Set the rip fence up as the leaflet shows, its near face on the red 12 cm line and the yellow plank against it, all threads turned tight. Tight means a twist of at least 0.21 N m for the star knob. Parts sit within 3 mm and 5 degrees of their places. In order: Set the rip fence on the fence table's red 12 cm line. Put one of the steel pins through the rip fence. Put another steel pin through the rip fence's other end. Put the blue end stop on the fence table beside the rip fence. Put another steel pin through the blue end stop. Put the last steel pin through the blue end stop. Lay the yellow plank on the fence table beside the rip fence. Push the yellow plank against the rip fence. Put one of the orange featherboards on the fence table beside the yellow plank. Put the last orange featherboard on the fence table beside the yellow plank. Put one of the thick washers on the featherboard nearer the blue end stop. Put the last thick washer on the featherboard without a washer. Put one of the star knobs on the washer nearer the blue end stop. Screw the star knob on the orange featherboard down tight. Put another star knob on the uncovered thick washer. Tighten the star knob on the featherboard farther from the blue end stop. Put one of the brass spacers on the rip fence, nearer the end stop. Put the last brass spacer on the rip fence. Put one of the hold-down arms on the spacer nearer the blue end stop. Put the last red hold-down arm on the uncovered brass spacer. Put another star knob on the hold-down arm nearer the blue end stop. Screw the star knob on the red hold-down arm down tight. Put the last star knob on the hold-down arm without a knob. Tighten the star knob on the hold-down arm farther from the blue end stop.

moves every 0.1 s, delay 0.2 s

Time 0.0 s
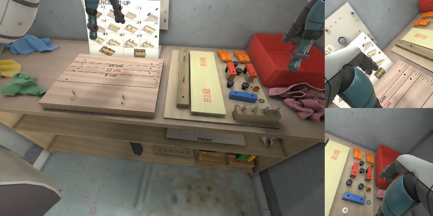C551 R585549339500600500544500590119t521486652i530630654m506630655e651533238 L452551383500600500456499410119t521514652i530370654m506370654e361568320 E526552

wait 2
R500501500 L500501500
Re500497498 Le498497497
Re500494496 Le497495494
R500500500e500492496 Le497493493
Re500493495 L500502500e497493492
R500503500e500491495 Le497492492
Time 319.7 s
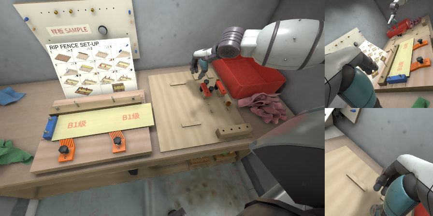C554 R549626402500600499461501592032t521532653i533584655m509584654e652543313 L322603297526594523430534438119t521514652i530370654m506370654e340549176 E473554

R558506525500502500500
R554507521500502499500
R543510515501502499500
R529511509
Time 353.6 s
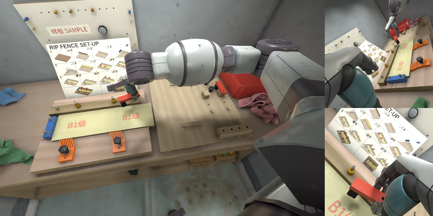C554 R463623360501600500450501587022t522538653i534581654m509580654e592572355 L322603297526594523429534438119t521514652i530370654m506370654e340549176 E473554

R437500496499467502500e460497511
R437501497499467502500e456496510
R436501498499467502500e452495508
R436501500499467502500e447494506
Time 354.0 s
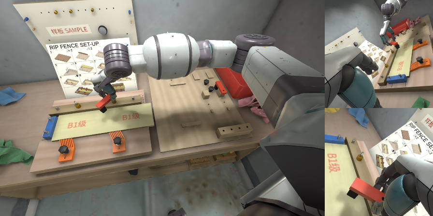C554 R439623357501600500418501557022t521538653i534581654m509581654e575570361 L322603297526594522429534438119t521514652i530370654m506370654e340549176 E473554

R437503501499467501500
R440505502499469501500
R445507503499473502500
R459509503499480502500
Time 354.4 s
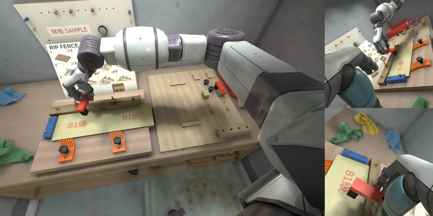C554 R409625357501600500400501505022t521538653i534581654m509581654e551568364 L322603297526594522429534438119t521514652i530370654m506370654e340549177 E473554

R474510503499487501500
R488508502500494501500
R496505501
hold
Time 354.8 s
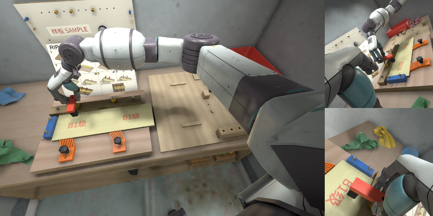C554 R393629357501600499403500478022t521538653i534581654m509581654e532570361 L322603297526594522429534438119t521514652i530370654m506370654e341549177 E473554

hold
R500501500
hold
hold
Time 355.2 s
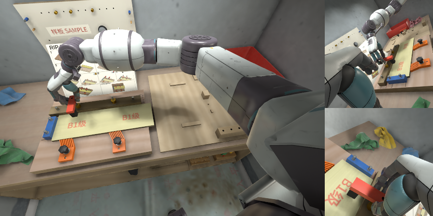C554 R392629358500600500403500477022t521538653i534581654m509581654e530571361 L322603297526594523429534438119t521514652i530370654m506370654e340549177 E473554

hold
R501499500
R501499500
hold
hold
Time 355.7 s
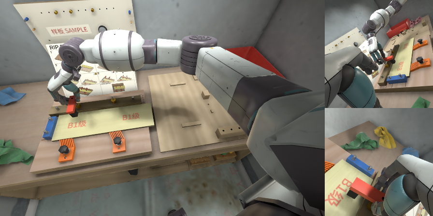C554 R393630358500600500403500478022t521538653i534581654m509581654e530571361 L322603297526594523429534438119t521514652i530370654m506370654e340549177 E473554

hold
R500502500499500500500
R500505500499501501500e502501500
R500506500499501501500
R500505501
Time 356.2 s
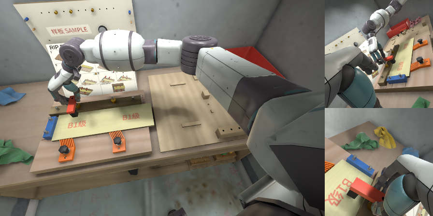C554 R393630358500600499403500478022t521538653i534581654m509581654e530571361 L322603297526594523429534438119t521514652i530370654m506370654e340549177 E473554

R500506500
R500506500
R500506500
R500505500
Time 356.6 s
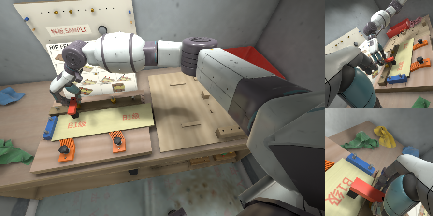C554 R393633358499600498402499478022t521538653i534581654m509581654e531572361 L322603297526594523429534438119t521514652i530370654m506370654e340549177 E473554

R500506500
R500506500
R500506500500501500500
R500505500
